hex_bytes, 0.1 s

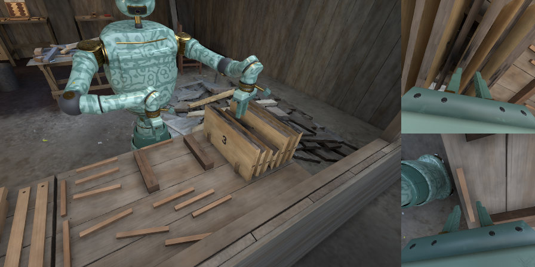R -199 597 743, 0 100 0, 49 -1 -87, 37. L 197 457 742, -2 100 0, -70 -2 -71, 29. Base. Camera 671, 2 61 79, 100 -3 0

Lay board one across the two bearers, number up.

800800800800800800AAB82A7F082D8078008E2BC3800800800
